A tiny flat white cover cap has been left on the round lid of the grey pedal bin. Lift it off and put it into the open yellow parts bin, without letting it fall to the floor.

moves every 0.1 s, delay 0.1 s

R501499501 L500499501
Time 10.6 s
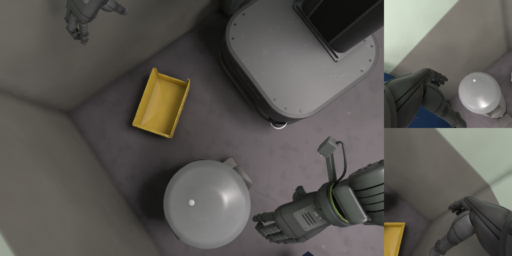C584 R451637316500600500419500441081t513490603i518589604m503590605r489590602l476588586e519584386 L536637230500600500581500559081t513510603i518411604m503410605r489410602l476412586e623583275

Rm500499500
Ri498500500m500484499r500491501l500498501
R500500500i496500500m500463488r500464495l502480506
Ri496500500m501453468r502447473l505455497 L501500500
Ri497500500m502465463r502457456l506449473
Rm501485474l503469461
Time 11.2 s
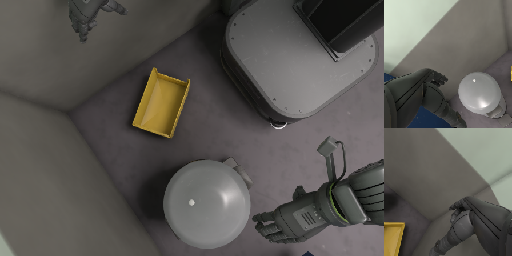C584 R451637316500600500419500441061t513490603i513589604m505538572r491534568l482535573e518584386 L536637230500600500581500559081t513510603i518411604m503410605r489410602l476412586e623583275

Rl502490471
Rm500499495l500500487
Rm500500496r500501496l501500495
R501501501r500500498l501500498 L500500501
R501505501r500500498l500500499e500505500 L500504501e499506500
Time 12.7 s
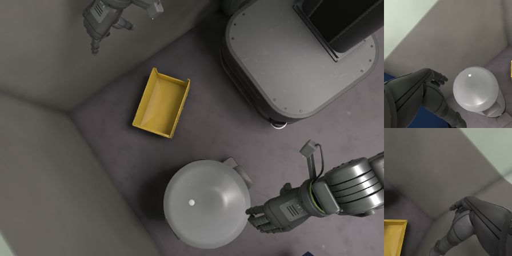C584 R451658316500600500419500441061t513489603i513589604m505537563r491534555l482533550e519602386 L536658230500600500581500559081t513510603i518411604m503410605r489410602l476412586e622602275

R500529500e500529499 L501529501e500529500
R501528500e499529500 L500528501e500529500
R501527500e500529500 L501527500e500529500
R500527501e500529500 L500527500e500529500
R500529501e500529500 L500528500e499529500
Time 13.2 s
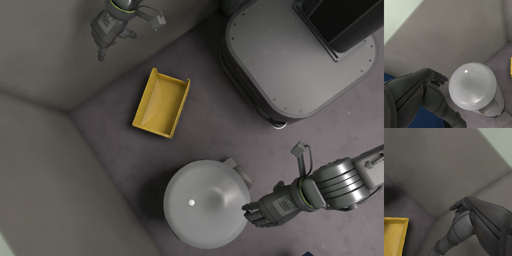C584 R451668316500600500419500441061t513489603i513589604m505537563r491534555l482533550e519614386 L536668230500600500581500559081t513510603i518411604m503410605r489410602l476412586e622613275

R500528501e500529500 L500528501e500529500
R501529500e499529500 L500529501e500529500
R501529500e500529500 L501529501e500529500
R501529500e500529500 L501528500e500529500
R500527501e500529500 L501527500e500529500
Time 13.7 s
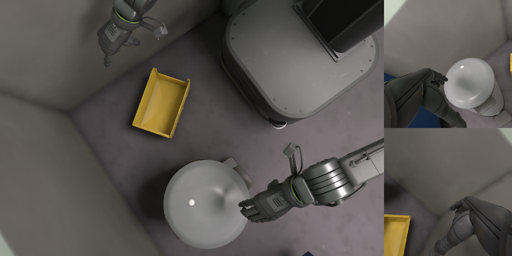C584 R451680316500600500419500441061t513489603i513589604m505537563r491534555l482533550e519625386 L536680230500600500581500559081t513510603i518411604m503410605r489410602l476412586e622624275

R500523501e499529501 L500523500e501528499
R500517501e499524501 L500517500e501524499
L500510500e501515499
R500504500
hold
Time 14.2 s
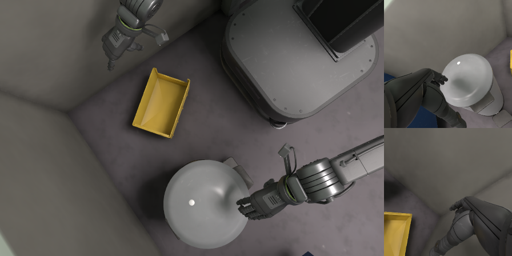C584 R451686316500600500419500441061t513489603i513589604m505537563r491534555l482533550e518634387 L536687230500600500581500559081t513510603i518411604m503410605r489410602l476412586e623633275

hold
hold
hold
R503495494500499500500t500504501i500496501 L502500499
R506489487499498499500t500508501i500491500 L504500497
R512479473499496499500t500511496i500488494 L508499494
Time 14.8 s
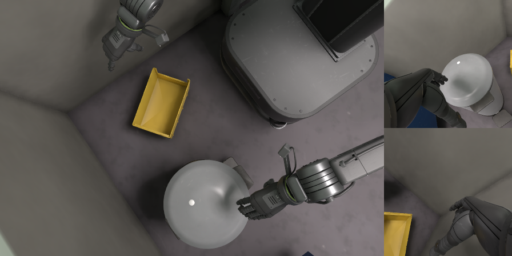C584 R452686314500600500420500440054t513493604i513584605m505537563r491534555l482533550e518634386 L537687230500600500581500559081t513510603i518411604m503410605r489410602l476412586e623633274

R517471461498494498500t500513490i500486487 L511499491
R522463451498493497500t500512487i500489488e487495479 L514499488
R524459446498492497500t500510490i500490493e482492477 L515500486
R525457444498492496500t501511495i501490498e475488476 L516500486
R525457443497491496500t501510498i501495499e472485473 L516500486
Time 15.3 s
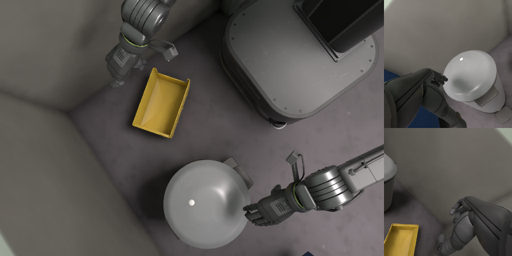C584 R460672296504600498425501434025t513512591i513564592m505537563r491534555l482533550e514632378 L542687225500600500581500559081t513510603i518411604m503410605r489410602l476412586e626631272

R525457443497491496500t501505499i501495500e466480473 L517500486
R525457443497491496500e463475471 L516499486
R525457443497491496500e461470469 L516499485
R525457443497491496500e461465465 L516499486
R525456444497491496500t500501500e464461462 L517499486
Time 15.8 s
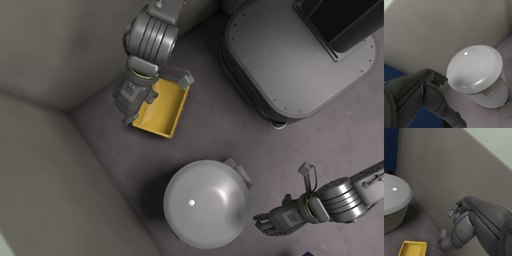C584 R471656273509599495434502425018t514517590i514559592m505537563r491534555l482533550e500622366 L548687219500600500581500559081t513510603i518411604m503410605r489410602l476412586e631628268

R524456444497491496500e467456459 L516499486
R524456444497492496500t500502500e472452456 L516499486
R524456444497492496500t499500500i500498499e477448454 L516499486
R524456444497492496500t500501500i499500500e487450451 L516499486
R524456444497492496500e499455449 L516499486
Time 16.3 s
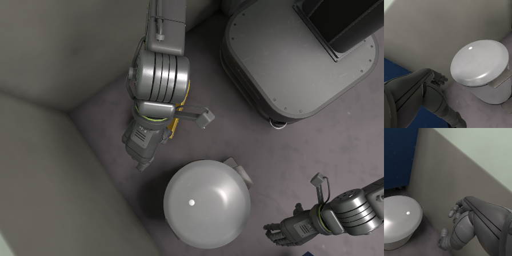C584 R481639251514599494443503418016t514519590i514558591m505537563r491534555l482533550e490604348 L554687214500600500581500559081t513510603i518411604m503410605r489410602l476412586e635625265

R524455443497491496500i500501500e508455447 L516499486
R525456444497491496500e512451448 L516499486
R523458447497492497500e515448451 L515499487
R520463453497494497500e519450456 L513499488
R515471464498496498500e520459465 L510499491
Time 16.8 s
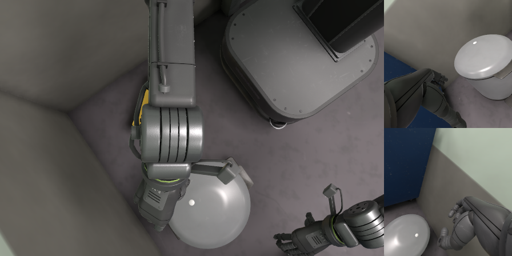C584 R491623229520598494453504412015t514520590i514559591m505537563r491534555l482533550e495585328 L560687208500600500581500559081t513510603i518411604m503410605r489410602l476412586e638622262

R511479475498498499500e517470475 L508499494
R506487487
hold
hold
R500498500
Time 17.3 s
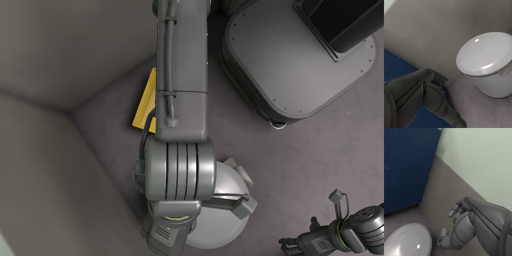C584 R493618223521597493455503411015t514520590i514559591m505537563r491534555l482533550e499578322 L562687206500600500581500559081t513510603i518411604m503410605r489410602l476412586e639620261

hold
hold
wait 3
R501499503 L500498501
hold
R500498503
